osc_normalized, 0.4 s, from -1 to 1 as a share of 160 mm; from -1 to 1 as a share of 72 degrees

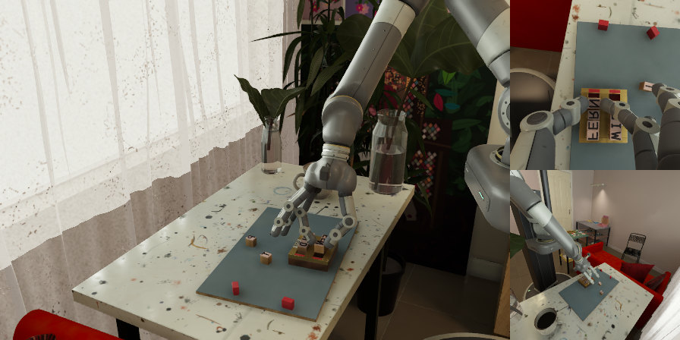R 466 31 75, 13 41 -90, 97 -22 4, 17, tips 0 -22 175, 30 96 176, 0 18 177, -30 95 176. Camera 426 984 615, 18 -91 -37, -98 -18 -2

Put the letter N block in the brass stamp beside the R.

[-0.001, -0.005, -0.016, 0.000, 0.000, 0.000, 0.97, 0.000, 0.000, 0.000, 0.000, 0.000, 0.000, 0.000, 0.000, 0.000, 0.000, 0.000, 0.000]
